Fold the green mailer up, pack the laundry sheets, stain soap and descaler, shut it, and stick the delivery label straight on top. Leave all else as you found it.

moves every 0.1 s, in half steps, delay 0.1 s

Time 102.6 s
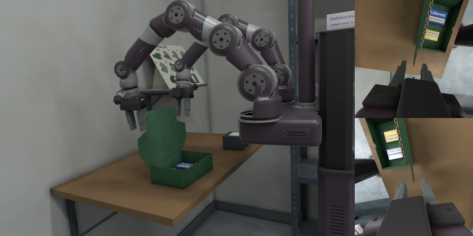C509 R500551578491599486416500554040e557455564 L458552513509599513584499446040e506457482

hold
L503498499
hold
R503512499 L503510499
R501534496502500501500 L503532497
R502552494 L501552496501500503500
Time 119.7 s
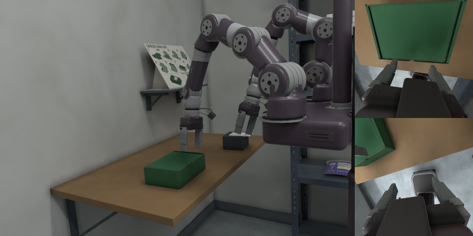C509 R564571552468594494561526575094e608455540 L507579528491599489563514577085e535465503

hold
hold
hold
R525510538515490492460 L468488494504496499460
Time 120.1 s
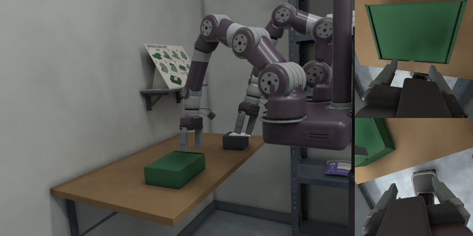C509 R563571552468594494561526575094e608455540 L506580528491599489563514577085e535465503

R545524580530480485460 L434478490507490498460
R554530603536474480460 L417474489509486497460
R555528607539472479478 L415472488509486497485
R557522608539470479500 L418472487509488497500
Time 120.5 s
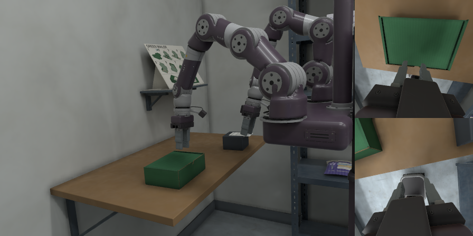C509 R570575565475597506552508585053e607457545 L496576527493600493558509581034e529465499

R557518606539468479500 L420472488509488497500
R557516608541464480500 L420472488509488497500
R554516609540462482500e520536530 L423476489509488499500e479510487
R550514608540458482500e531544521 L452484492e480508489
